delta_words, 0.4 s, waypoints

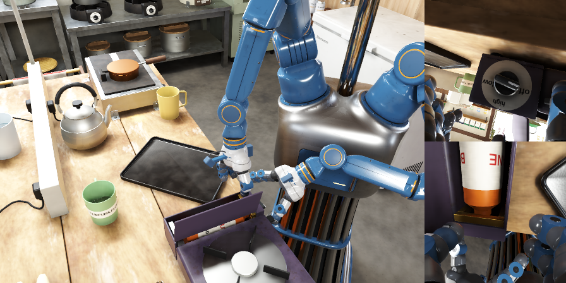R 73 683 701, 8 98 -16, -42 18 89, 66, tips 0 -45 116, 16 44 117, -15 44 117. L 160 752 710, -80 58 -14, 36 29 -89, 115, tips 0 72 115, 15 -71 117, -15 -71 117. Camera 819, 1 61 79, 100 -1 0

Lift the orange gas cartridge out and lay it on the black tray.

R up 1 tipaway 0 open 1t500500500i501500500m500499500 L right 31 up 4 away 15 tipnear 1t500500500i500500500m500500500
